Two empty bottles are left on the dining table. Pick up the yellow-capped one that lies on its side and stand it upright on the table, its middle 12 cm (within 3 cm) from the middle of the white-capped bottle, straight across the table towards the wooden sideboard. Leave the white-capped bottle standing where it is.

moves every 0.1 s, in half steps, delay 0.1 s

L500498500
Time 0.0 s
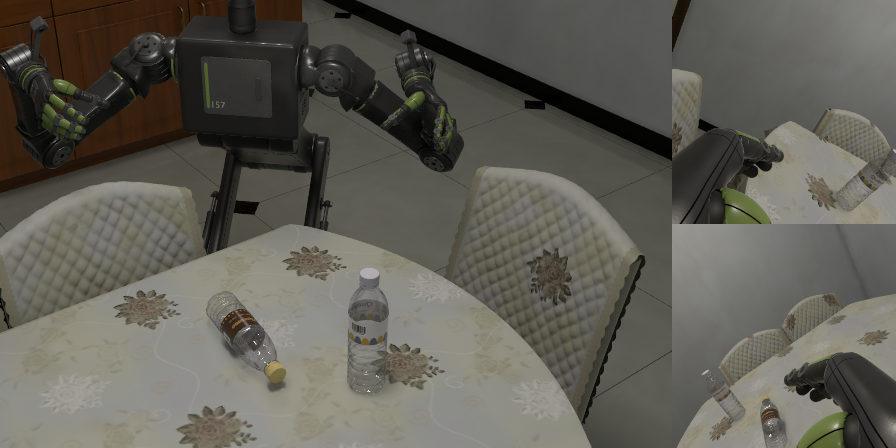C531 R385690657592535482486487402096t515488623i521606624m504606625r487607622l472604602e338743728 L537708675449536422416500554096t515512623i521394624m504394625r487393622l472396602e563759755

E493499
R498498502 E475496
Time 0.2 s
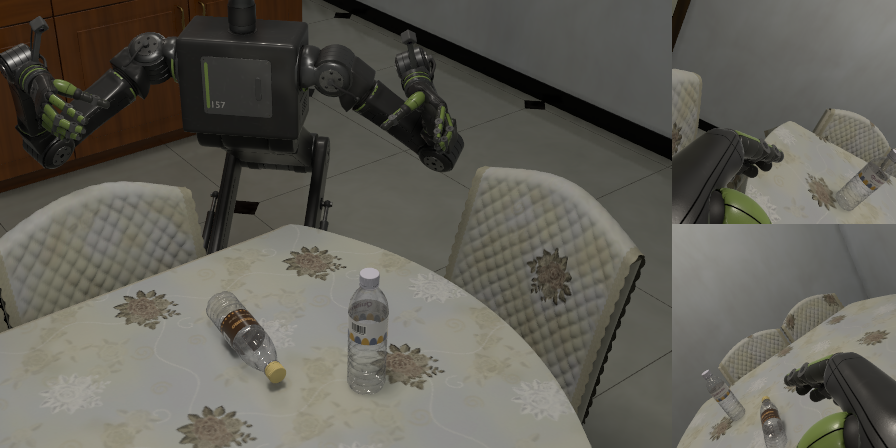C531 R385690657592535482486487402096t515488623i521606624m504606625r487607622l472604602e338743728 L537708674449536422416500554096t515512623i521394624m504394625r487393622l472396602e563759755

R498498502 L498498502 E447491
E417485
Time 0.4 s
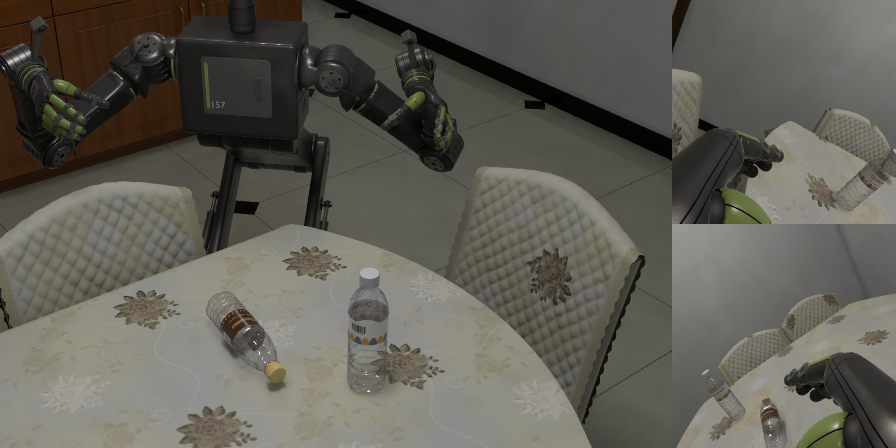C531 R384690657592535482486487402096t515488623i521606624m504606625r487607622l472604602e338743728 L537708675449536422416500554096t515512623i521394624m504394625r487393622l472396602e563759755

E389480
E366477
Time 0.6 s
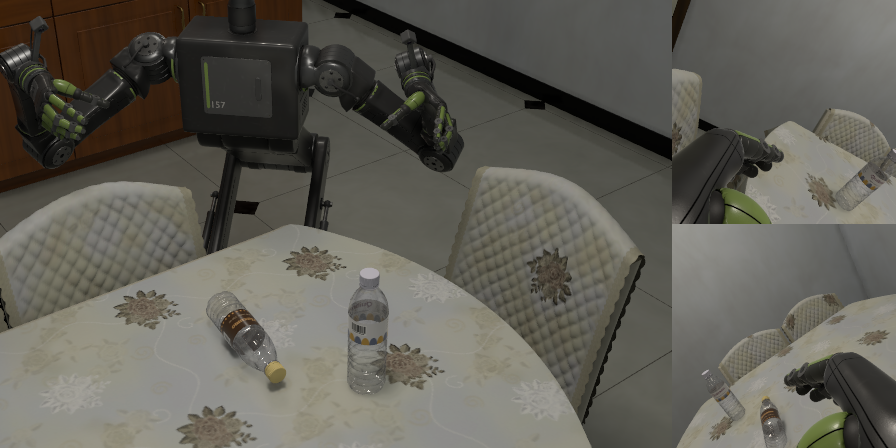C531 R384690657592535482486487402096t515488623i521606624m504606625r487607622l472604602e338743728 L537708675449536422416500554096t515512623i521394624m504394625r487393622l472396602e563759755

E349474
E339472
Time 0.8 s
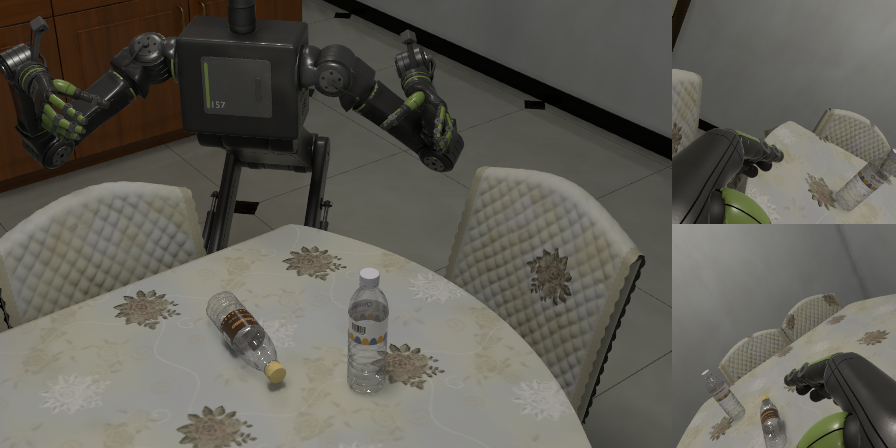C531 R384690657592535482486487402096t515488623i521606624m504606625r487607622l472604602e338743728 L537708675449536422416500554096t515512623i521394624m504394625r487393622l472396602e563758755

E337472
E343473
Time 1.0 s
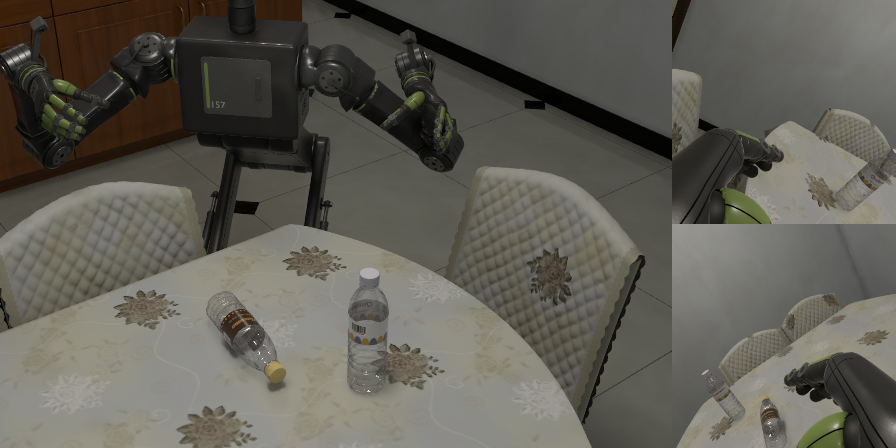C531 R384690657592535482486487402096t515488623i521606624m504606625r487607622l472604602e338743728 L537708675449536422416500554096t515512623i521394624m504394625r487393622l472396602e563758755

E356475
E376478
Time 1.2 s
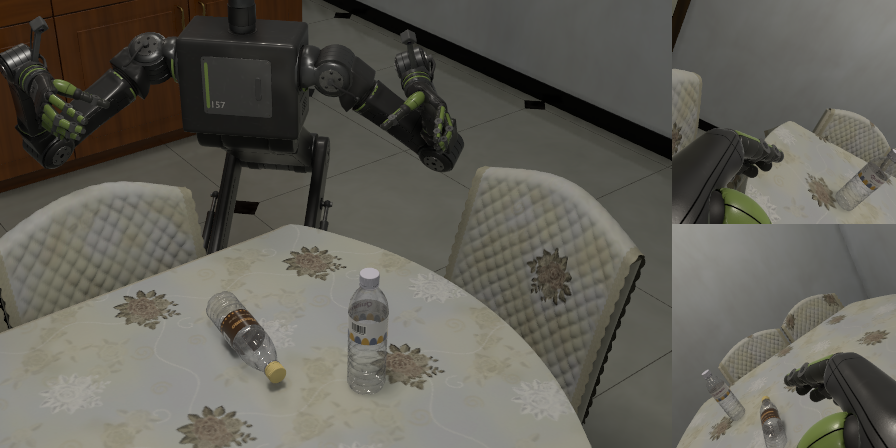C531 R384690657592535482486487402096t515488623i521606624m504606625r487607622l472604602e338743728 L537708675449536422416500554096t515512623i521394624m504394625r487393622l472396602e563758755

E402483
E433488
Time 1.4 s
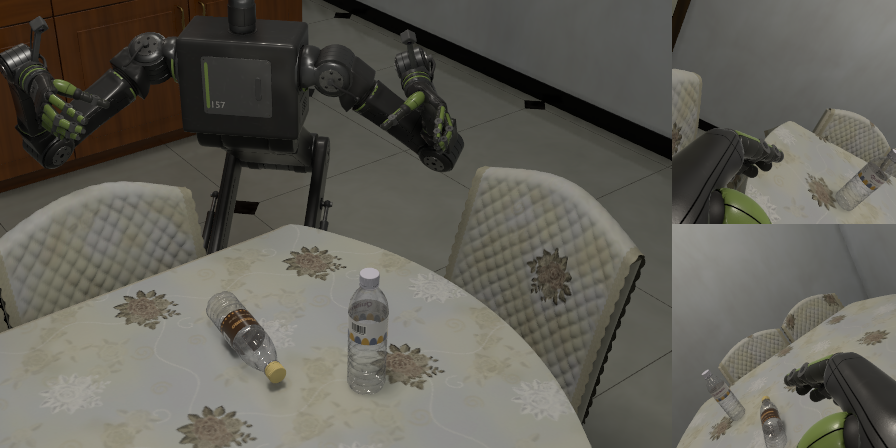C531 R384690657592535482486487402096t515488623i521606624m504606625r487607622l472604602e338743728 L537708675449536422416500554096t515512623i521394624m504394625r487393622l472396602e563758755

hold
hold
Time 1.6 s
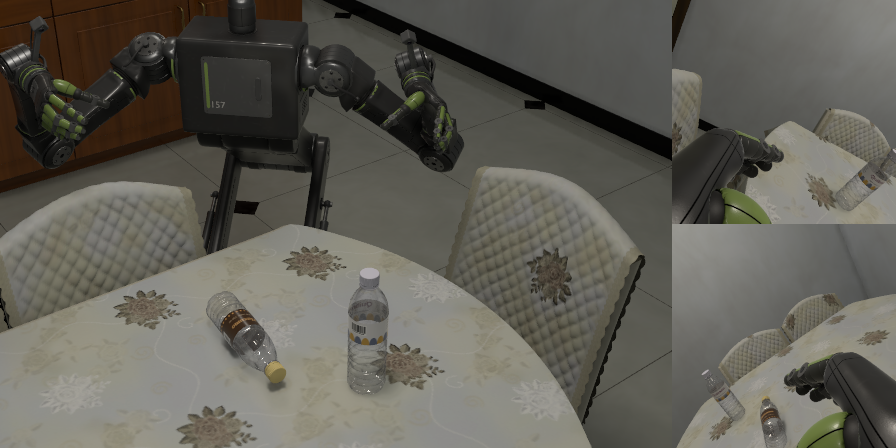C531 R384690657592535482486487402096t515488623i521606624m504606625r487607622l472604602e338743728 L537708675449536422416500554096t515512623i521394624m504394625r487393622l472396602e563758755

hold
hold
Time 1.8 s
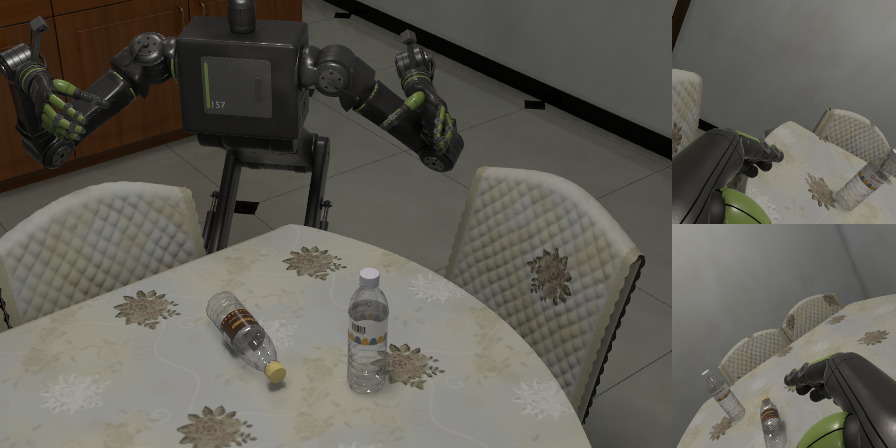C531 R384690657592535482486487402096t515488623i521606624m504606625r487607622l472604602e338743728 L537708675449536422416500554096t515512623i521394624m504394625r487393622l472396602e563758755

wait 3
E503501
E516503
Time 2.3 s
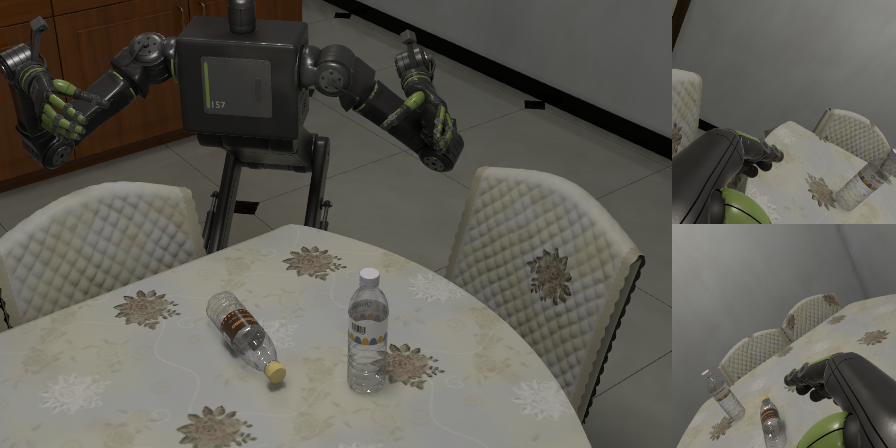C531 R384690657592535482486487402096t515488623i521606624m504606625r487607622l472604602e338743728 L537708675449536422416500554096t515512623i521394624m504394625r487393622l472396602e563758755

E538507
E565512
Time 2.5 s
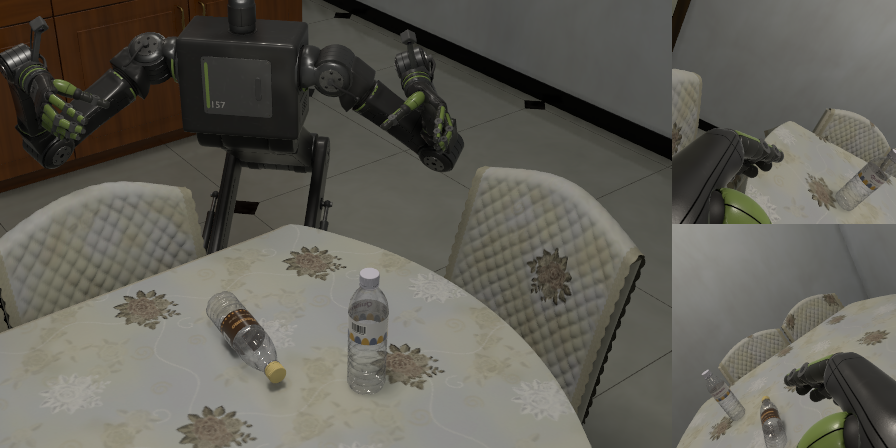C531 R384690657592535482486487402096t515488623i521606624m504606625r487607622l472604602e338743728 L537708675449536422416500554096t515512623i521394624m504394625r487393622l472396602e563758755

E593517
E617522
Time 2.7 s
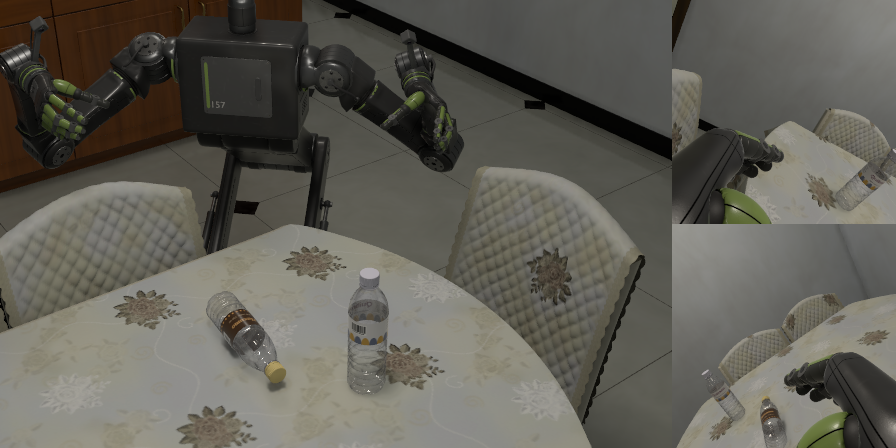C531 R384690657592535482486487402096t515488623i521606624m504606625r487607622l472604602e338743728 L537708675449536422416500554096t515512623i521394624m504394625r487393622l472396602e563758755

E638525
E655528
